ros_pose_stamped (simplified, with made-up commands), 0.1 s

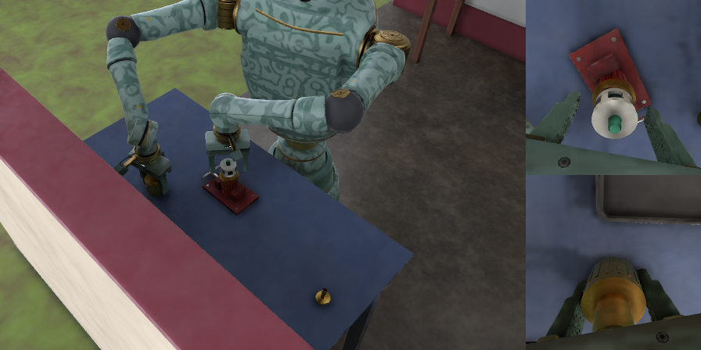R 513 -241 22, 0 0 -100, -9 -100 0, 55. L 421 -43 113, 0 -2 -100, 56 -83 1, 75. Base. Camera 1171 455 1099, -59 -31 -75, -47 88 1
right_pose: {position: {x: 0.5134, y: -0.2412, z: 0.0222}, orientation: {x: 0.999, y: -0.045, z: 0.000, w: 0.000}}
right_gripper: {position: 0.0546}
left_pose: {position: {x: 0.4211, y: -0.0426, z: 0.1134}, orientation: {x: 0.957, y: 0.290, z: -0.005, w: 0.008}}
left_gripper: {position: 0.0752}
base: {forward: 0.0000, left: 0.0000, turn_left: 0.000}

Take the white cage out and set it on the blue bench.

right_pose: {position: {x: 0.5131, y: -0.2413, z: 0.0208}, orientation: {x: 0.999, y: -0.045, z: -0.003, w: 0.002}}
right_gripper: {position: 0.0491}
left_pose: {position: {x: 0.4218, y: -0.0426, z: 0.1108}, orientation: {x: 0.957, y: 0.290, z: -0.004, w: 0.008}}
